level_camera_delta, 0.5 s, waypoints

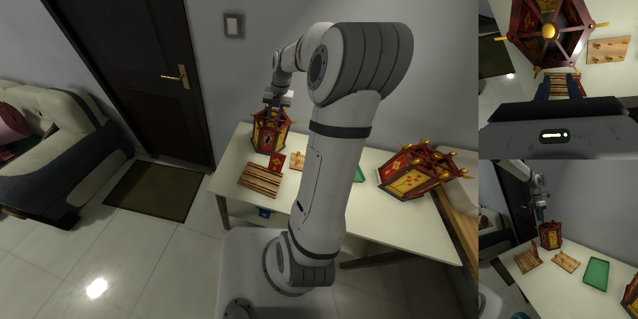R 155 443 589, 1 100 0, 95 -1 -31, 32. Base. Camera 706, 0 79 62, 100 0 0

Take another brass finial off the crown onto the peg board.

R454520526500500500500 B500500500
